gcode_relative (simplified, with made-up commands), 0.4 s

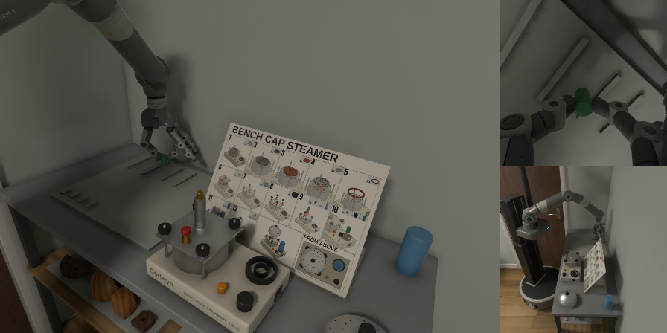R 578 443 878, 5 -3 -100, 89 -45 6, 16, tips 0 -21 175, 30 104 173, 0 19 176, -30 105 172. Base. Camera 282 -511 1342, 51 73 -45, 84 -54 7

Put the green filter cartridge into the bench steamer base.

G91 G1 X0.0 Y0.2 Z16.7 A0.0 B0.0 C0.0 S1.8
